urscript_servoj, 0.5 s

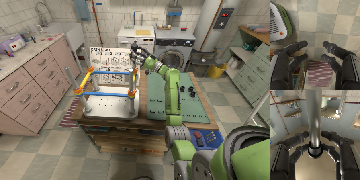R joints 15 8 46 68 105 -64 -136, 704 -155 363, 71 65 27, -67 74 0, 26, tips 18 -21 147, 18 21 146, -18 22 147, -18 -22 147. L joints 78 -25 88 46 53 -138 -130, 163 585 20, 0 0 -100, 26 97 0, 34, tips 18 25 146, 18 -25 146, -18 -25 147, -18 25 147. Torso joints 663. Base. Head -13 46. Camera 111 -18 671, 68 -16 -72, -23 -97 0
servoj([0.2666, 0.1342, 0.7952, 1.1811, 1.8284, -1.1123, -2.3688]) # right
rq_move(202) # right
set_thumb([0.018, -0.021, 0.147]) # right
set_index([0.018, 0.021, 0.146]) # right
set_middle([-0.018, 0.022, 0.147]) # right
set_ring([-0.018, -0.022, 0.147]) # right
servoj([1.3620, -0.4429, 1.5304, 0.8009, 0.9176, -2.4145, -2.2727]) # left
rq_move(186) # left
set_thumb([0.018, 0.025, 0.146]) # left
set_index([0.018, -0.025, 0.146]) # left
set_middle([-0.018, -0.025, 0.147]) # left
set_ring([-0.018, 0.025, 0.147]) # left
set_torso([0.663])
set_base([0.000, 0.000, 0.0000])
set_head([-0.2355, 0.7999])

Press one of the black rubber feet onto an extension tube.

servoj([0.2668, 0.1269, 0.7702, 1.1823, 1.8502, -1.1114, -2.4067]) # right
rq_move(195) # right
set_thumb([0.018, -0.024, 0.147]) # right
set_index([0.018, 0.024, 0.146]) # right
set_middle([-0.018, 0.016, 0.145]) # right
set_ring([-0.018, -0.016, 0.145]) # right
rq_move(185) # left
set_thumb([0.018, 0.025, 0.147]) # left
set_index([0.018, -0.025, 0.147]) # left
set_base([0.000, 0.000, -0.0001])
